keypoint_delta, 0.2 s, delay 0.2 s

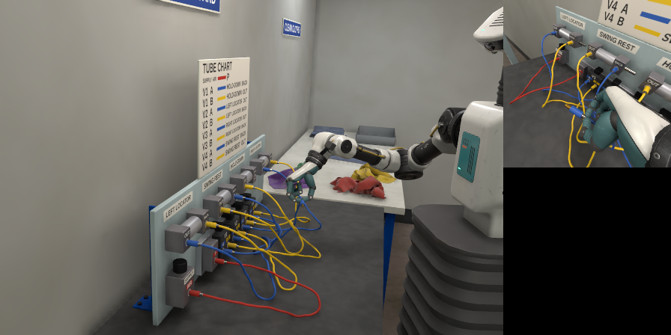R 172 476 1321, 9 91 -41, -99 4 -13, 0, tips 17 38 106, 19 52 108, 7 45 63, -10 43 56, -22 42 51. Base. Camera 1510, 1 26 96, 100 -3 0

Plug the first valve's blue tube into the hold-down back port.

R484485541460500492452500511t504525482i506477481m500500501r500500500l501500500 B500500500
